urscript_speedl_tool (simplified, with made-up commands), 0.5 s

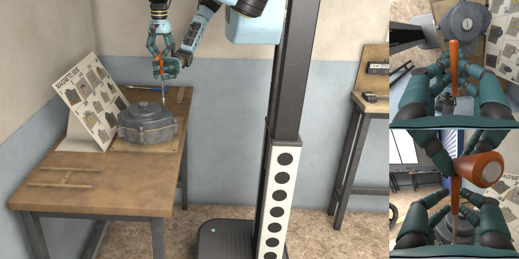R -130 429 1259, -38 -1 -92, -92 -1 38, 16, tips 19 -16 131, 19 16 131, -19 15 131, -19 -14 131. L -126 362 1271, 0 100 0, -98 0 22, 7, tips 18 12 130, 19 -11 130, -19 -10 130, -19 13 131. Base. Camera 1520, 0 47 88, 100 0 0

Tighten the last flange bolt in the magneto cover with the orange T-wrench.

right: speedl(in_tool([0.027, -0.002, -0.031, -0.27, -0.04, 0.01]), a=5)
right: rq_move(198)
right: set_thumb([0.000, 0.000, 0.000])
right: set_index([0.000, 0.000, 0.000])
right: set_middle([0.000, 0.000, 0.000])
right: set_ring([0.000, 0.000, 0.000])
left: speedl(in_tool([0.000, -0.002, 0.000, 0.00, 0.00, -1.51]), a=5)
left: rq_move(255)
left: set_thumb([0.000, 0.000, 0.000])
left: set_index([0.000, 0.000, 0.000])
left: set_middle([0.000, 0.000, 0.000])
left: set_ring([0.000, 0.000, 0.000])
set_base([0.000, 0.000, 0.000])
